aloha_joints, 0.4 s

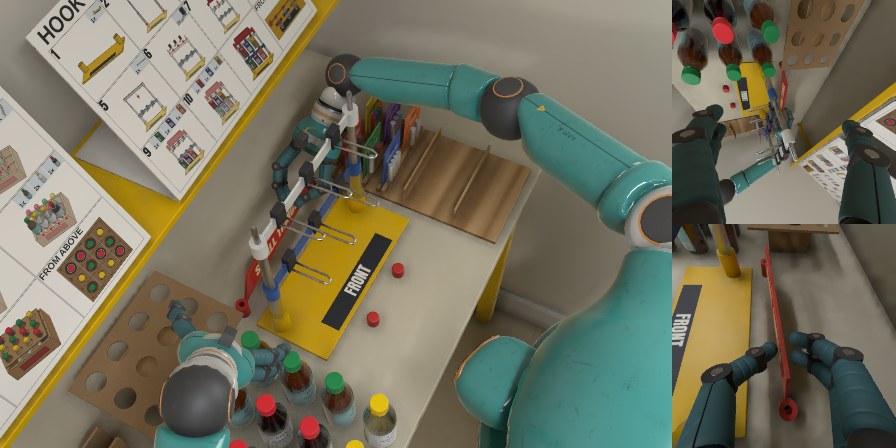R joints 71 49 -68 39 136 -71 -12, 615 -248 74, 12 71 -69, 99 -5 12, 13, tips 0 -16 144, 12 14 146, -12 15 146. L joints 88 72 -60 116 -84 57 67, 481 94 303, 36 -54 -76, 93 12 35, 126, tips 0 75 145, 12 -74 147, -12 -74 147. Torso joints 482. Base. Camera 118 352 1208, 30 -44 -85, -88 -48 -6
[1.531, 1.263, -1.050, 2.027, -1.473, 0.990, 1.169, 1.00, 0.000, 0.075, 0.145, 0.012, -0.074, 0.147, -0.012, -0.074, 0.147, 1.246, 0.849, -1.184, 0.673, 2.369, -1.232, -0.201, 0.10, 0.000, -0.016, 0.144, 0.012, 0.014, 0.146, -0.012, 0.015, 0.146, 0.482, 0.000, 0.000, 0.000]

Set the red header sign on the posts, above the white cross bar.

[1.531, 1.264, -1.049, 2.027, -1.473, 0.990, 1.169, 1.00, 0.000, 0.075, 0.145, 0.012, -0.074, 0.147, -0.012, -0.074, 0.147, 1.234, 0.834, -1.181, 0.675, 2.361, -1.212, -0.202, 0.14, 0.000, -0.017, 0.146, 0.012, 0.017, 0.146, -0.012, 0.017, 0.146, 0.482, 0.000, 0.000, 0.000]
